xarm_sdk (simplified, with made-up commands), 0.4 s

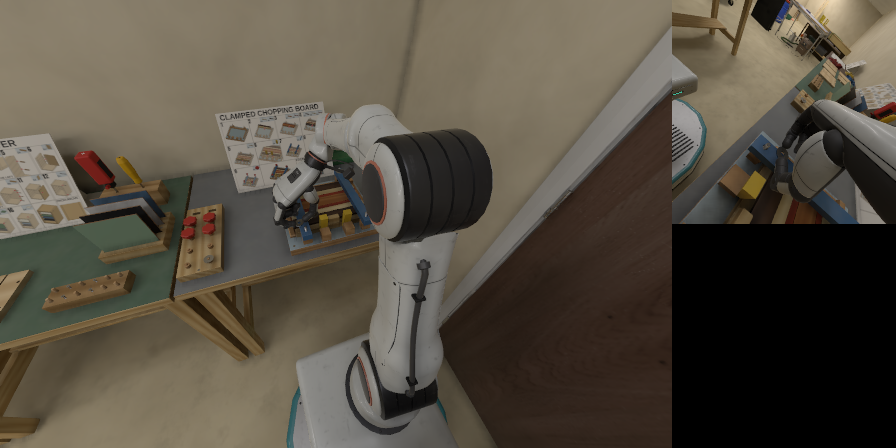R 515 81 80, 1 0 -100, -17 99 0, 8, tips 25 44 155, 25 86 157, 9 61 106, -14 57 94, -30 55 84. Base. Head -19 47. Camera 17 130 595, 65 -22 -73, -33 -94 0
arm.set_servo_cartesian([514.6, 81.0, 79.6, -180.0, 0.5, -170.4])
arm.set_gripper_position(51)
arm.move_thumb(24.6, 44.4, 154.6)
arm.move_index(25.4, 86.5, 157.2)
arm.move_middle(9.0, 61.4, 105.6)
arm.move_ring(-13.9, 57.0, 93.9)
arm.move_little(-29.9, 55.3, 84.3)
base.move(0.0, 0.0, 0.0)
head.move(-19.1, 46.8)

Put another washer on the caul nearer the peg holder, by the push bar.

arm.set_servo_cartesian([514.1, 80.9, 78.1, -179.9, 0.5, -170.4])
arm.set_gripper_position(24)
arm.move_thumb(24.4, 47.3, 153.2)
arm.move_index(25.3, 83.3, 155.4)
arm.move_middle(9.0, 60.4, 100.6)
arm.move_ring(-13.9, 56.9, 89.8)
arm.move_little(-29.0, 55.3, 80.3)
base.move(-0.1, 0.2, 0.0)
